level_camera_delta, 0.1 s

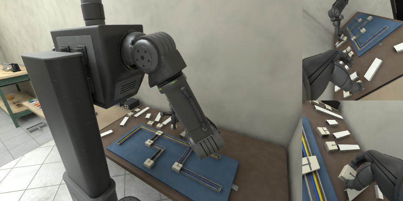R 111 529 777, 1 100 0, 11 0 99, 31, tips 12 16 104, 20 60 105, 5 60 105, -8 33 49, -18 34 44. L -247 441 984, 0 100 0, -85 1 53, 50, tips 13 -8 105, 20 -71 105, 5 -70 105, -9 -34 56, -18 -33 50. Base. Camera 580, -2 42 91, 100 5 0

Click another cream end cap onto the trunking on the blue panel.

R516499446500457501485t502522494i499489497m499489496r500501499l500500500 L500500500500500500501t500499499i500500500m500499500r500500500l501500499 B500500500
